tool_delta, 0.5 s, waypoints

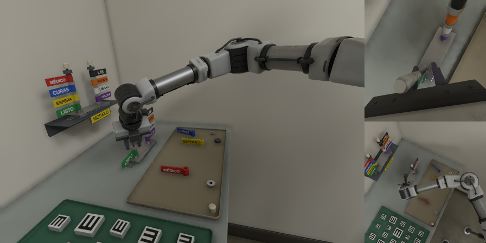R -196 317 569, -20 88 43, 91 0 42, 32. Camera 381, -2 38 92, 100 5 0

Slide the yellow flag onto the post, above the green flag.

R482515452502500496500
